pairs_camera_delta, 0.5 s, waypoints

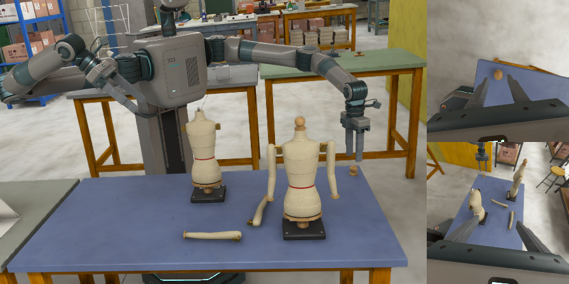R -242 -124 1312, 74 63 23, -2 36 -93, 108. L 547 52 1606, 10 93 36, 25 32 -91, 54. Base. Camera 759, -10 -93 -36

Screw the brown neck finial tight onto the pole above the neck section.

R: position x=+0 y=+0 z=+0 rotation rx=-0.1 ry=-0.1 rz=-0.1 | L: position x=+5 y=+56 z=+21 | base forward=+0 left=+0 turn_left=+0.0
